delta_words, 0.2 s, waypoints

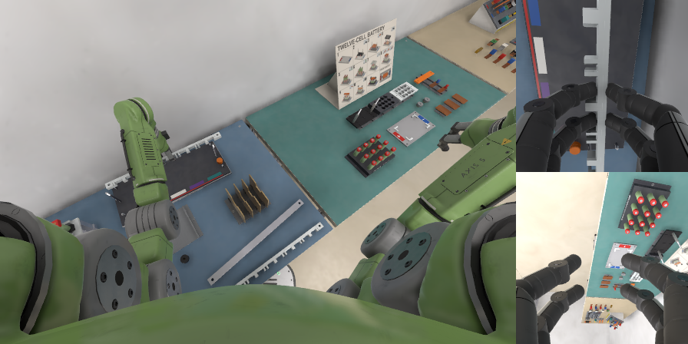R 520 437 298, 35 86 36, -71 0 71, 40, tips 18 -28 147, 18 28 147, -18 28 147, -18 -28 147. L -354 677 426, -6 100 8, -51 -10 85, 4, tips 18 9 145, 18 -11 146, -18 -11 146, -18 9 145. Base. Head 0 62. Camera 820, 0 88 47, 100 0 0

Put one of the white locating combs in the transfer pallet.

R left 1 tipaway 0 open 1i500500500m500500500r500500500 L left 47 down 23 away 28 cw 1 close 4t500474484i500540472m500539473r500463474 B500500500 E501500
